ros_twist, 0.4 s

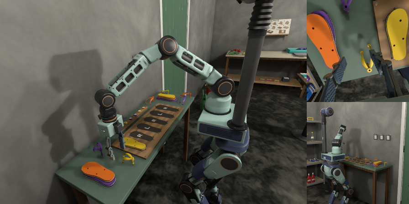R 410 447 80, -1 -2 -100, 0 -100 2, 66. Base. Camera -40 858 612, 44 -78 -44, -88 -47 -6

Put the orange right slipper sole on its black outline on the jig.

twist: {linear: {x: 0.029, y: 0.198, z: -0.046}, angular: {x: 0.02, y: -0.01, z: 0.00}}
gripper: {position: 0.067}
cmd_vel: {linear: {x: 0.000, y: 0.000}, angular: {z: 0.000}}
